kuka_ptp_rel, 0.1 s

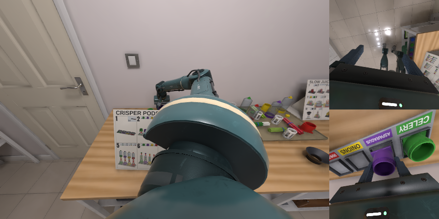R joints 72 89 -100 65 -87 57 -136, 326 -716 63, 7 -19 -98, 92 40 -1, 57. L joints 129 42 -111 89 117 -97 43, 472 236 385, 0 0 -100, 0 -100 0, 110. Torso joints 427. Base. Head -69 37. Camera 60 -81 569, 29 -75 -60, -93 -36 0

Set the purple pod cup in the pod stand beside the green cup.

R: PTP_REL {A1 -0.62, A2 -0.41, A3 -0.34, A4 -0.46, A5 0.55, A6 -0.84, A7 -0.14}
R: GRIP(51.2)
